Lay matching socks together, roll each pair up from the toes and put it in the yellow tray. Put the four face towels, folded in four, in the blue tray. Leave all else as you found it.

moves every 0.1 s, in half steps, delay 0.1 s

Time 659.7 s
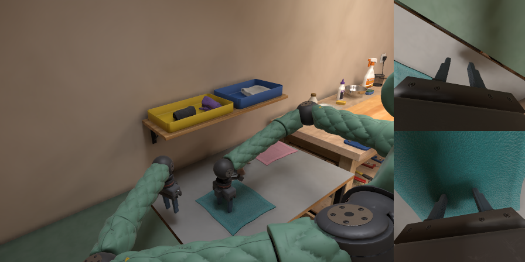C526 R519713482500600500557500418060e628621533 L462696465506600495426508566041e440633343

R457500511 L490502515508528507500e500498515
R463494511 L491502516508526507500
R477474508 L494504519505516504500
R495456507499500502495e494480500 L501508524
R517456526e518480509 L513506531500502500500
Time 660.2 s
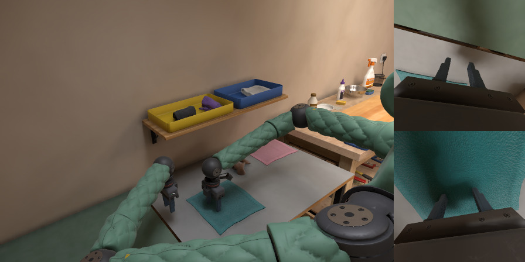C526 R507711484500600500557500418060e620622530 L459698470500600500442500582041e440633345

R533470552498500499490e537494515 L527502535498500499500
R542482567496502498500e547502517 L534502538496500498500
R543484569496500498495e543496515 L536502538
R542484567497500497500 L532504537498500499500
R540482566497500497495 L531504536497500497500
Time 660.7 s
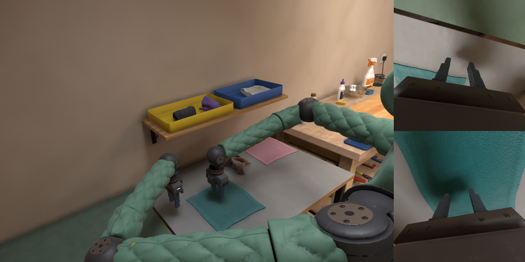C526 R515704497501600498557498418045e631616535 L464700479501600499443502582041e441634356

R540480566 L532502537
R540482561498500499500 L531500534498500499500
R527488539 L523498522
hold
L503498499
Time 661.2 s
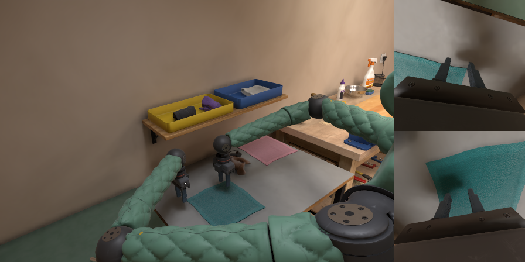C526 R524701513502600496557495418040e644615538 L471701488503600496443505582041e444637366

L501498498
hold
hold
R506498500 L504496502
R506498500 L504496502
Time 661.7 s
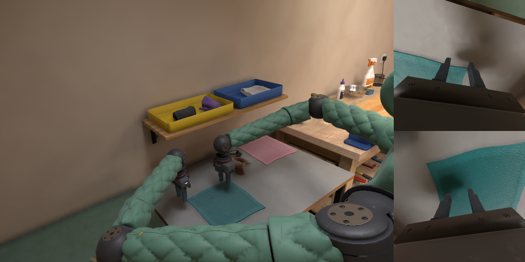C526 R524701513502600496557495418040e644615538 L471701488503600497443504582041e444637366

hold
hold
R504508521498502499500 L517506516498500499500
R507518546e496514498 L531516534496502498500
R509524558496504498500 L540524544496504498500
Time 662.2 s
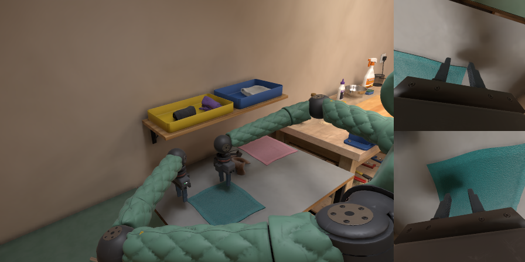C526 R524701514503600496557495418040e645615538 L472702489503600496443505582041e444638368

R508522555497504497500 L537522543498504499500
R509522553499504497500 L535520540498504499500e523514559
R508520551498502499500 L534518538499504497500
R505520530 L521518524
R503520510 L510522508500500500500
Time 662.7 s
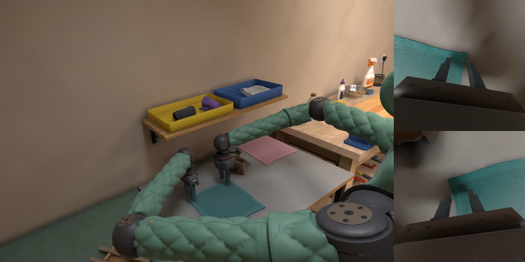C526 R526708529504600493554491416040e646618539 L482708501505600493446508584041e449641382

R502520501 L502520501
R503518499500500500495 L501518498500500500494
R503512497 L502510496498500499500
R504502495498500499494 L504502495
R505500493497500497500 L507500494496500498496
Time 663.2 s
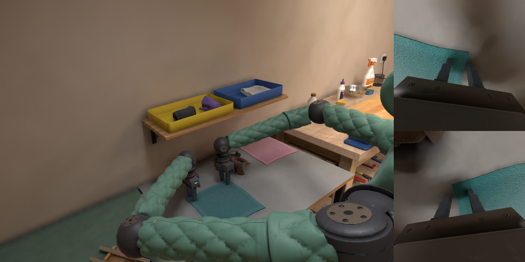C526 R526713531504600492554491416040e646622538 L483713502505600493446509584035e451644383

R505500493495502496500 L507500494
R506502491 L505500493497500497496
R505502493496500498494 L507500494495500496500
R506502491494500498500 L505500493494500498495
R507500494495500496494 L507500492494500498500
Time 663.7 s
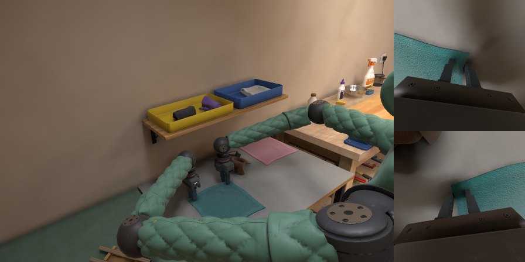C526 R527713530506599490553488416029e645622538 L483713501507599490446512584028e451644384

R507502492 L505500493496500498495
R506500491496500498494 L506500491
R506500490 L506500491498500499495
R506500491498500499494 L506500491
R505500493 L505500493500500500496
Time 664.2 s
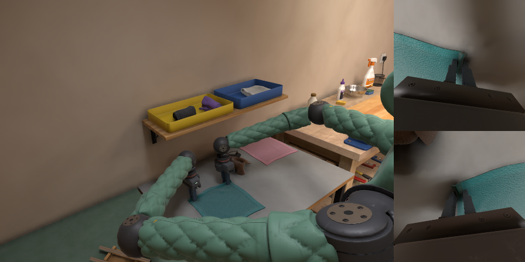C526 R528713528508599487553485417018e645623538 L484713500508599488447515583014e451644384

R505498493500500500496 L505500493
L504498495500500500497
R506498496500500500497e488504497 L504498495
hold
R503500499
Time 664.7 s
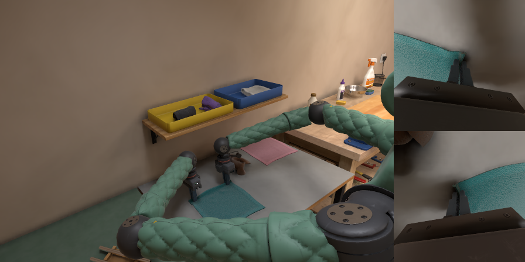C526 R528713527508599487553485417004e646622538 L485713498508599488447515583006e451644383

L503498499500500500497
hold
R503498499500500500504
hold
hold
L503498499500500500504
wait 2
R504484495503500503500 L504484495504500502500
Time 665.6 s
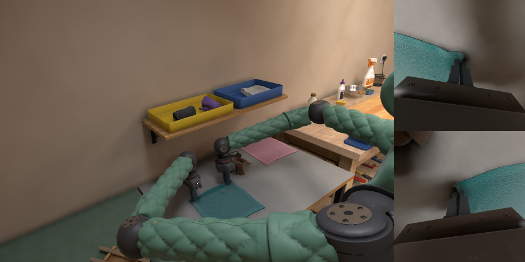C526 R528713527508599487553484417004e646622538 L485713498509599487447515583005e451644383

R507470492507500505500 L506470490507500505500
R509460489509500506500 L507460488509500506500
R509460489507500505500 L509460489509500506500e493482495
R508462490507500505500 L508460490507500505500e494482498
R509462489509500506500 L508460490509500506500
